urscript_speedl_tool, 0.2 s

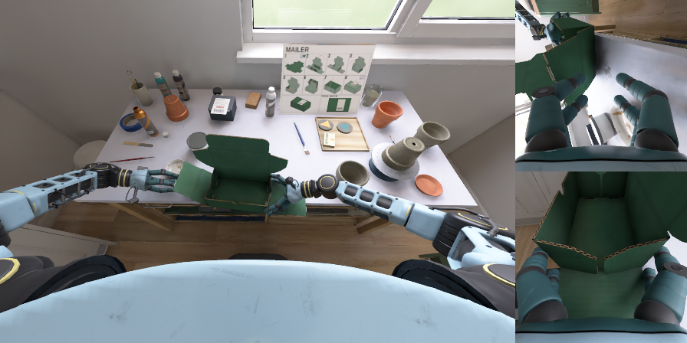R 45 621 262, -86 50 9, 11 1 99, 112, tips 19 -76 126, 19 76 125, -19 73 127, -19 -72 127. L -321 589 295, 88 46 11, -47 88 6, 40, tips 19 28 131, 19 -28 131, -19 -28 131, -19 28 131. Base. Head 1 59. Camera 1396, 0 86 51, 100 0 0

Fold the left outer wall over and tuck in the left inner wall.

speedl(in_tool([0.000, 0.000, 0.000, 0.00, 0.00, 0.00]), a=5) # right
rq_move(0) # right
set_thumb([0.000, 0.000, 0.000]) # right
set_index([0.000, 0.000, 0.000]) # right
set_middle([0.000, 0.000, 0.000]) # right
set_ring([0.000, 0.000, 0.000]) # right
speedl(in_tool([-0.002, -0.036, 0.032, 0.06, 0.01, -0.05]), a=5) # left
rq_move(159) # left
set_thumb([0.000, 0.010, 0.000]) # left
set_index([0.000, -0.009, 0.000]) # left
set_middle([0.000, -0.009, 0.000]) # left
set_ring([0.000, 0.009, 0.000]) # left
set_base([0.000, 0.000, 0.00])
set_head([0.00, 0.00])
